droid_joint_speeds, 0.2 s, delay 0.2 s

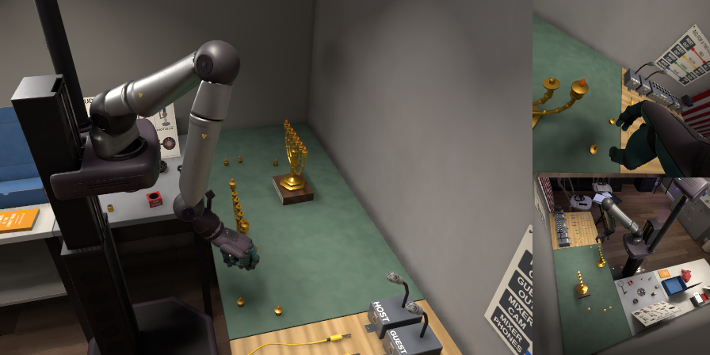R joints 34 61 -21 126 -38 -52 18, 330 -250 170, 1 0 -100, 94 -34 1, 36, tips 15 21 125, 23 73 125, 6 72 126, -10 40 66, -21 39 60. Torso joints 884. Base. Camera 205 -1036 1024, 20 79 -58, 97 -24 0

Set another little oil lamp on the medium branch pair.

[-0.03, 0.39, 0.11, -0.26, 0.42, 0.00, 0.02, 0.62, 0.000, 0.000, 0.000, 0.000, 0.000, 0.000, 0.000, 0.000, 0.000, 0.000, 0.000, 0.000, 0.000, 0.000, 0.000, 0.003, 0.000, 0.000, 0.00]
